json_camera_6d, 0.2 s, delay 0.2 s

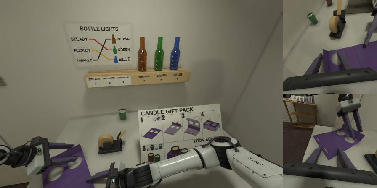R -221 391 424, -88 42 22, -1 -48 88, 66. L -349 295 532, 40 40 83, 61 55 -56, 65. Base. Camera 1361, 0 -88 -47
{"right": {"position": [-0.221, 0.391, 0.424], "rotation": [-0.476, -0.769, -0.428, -0.007, -0.483, 0.876], "gripper": 0.066}, "left": {"position": [-0.349, 0.295, 0.532], "rotation": [0.682, -0.731, 0.022, 0.612, 0.554, -0.563], "gripper": 0.065}, "base": [0.000, 0.000, 0.000]}

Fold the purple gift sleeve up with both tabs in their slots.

{"right": {"position": [-0.219, 0.400, 0.430], "rotation": [-0.500, -0.767, -0.403, 0.002, -0.467, 0.884], "gripper": 0.065}, "left": {"position": [-0.330, 0.319, 0.518], "rotation": [0.614, -0.782, 0.105, 0.623, 0.399, -0.672], "gripper": 0.064}, "base": [0.000, 0.000, 0.000]}
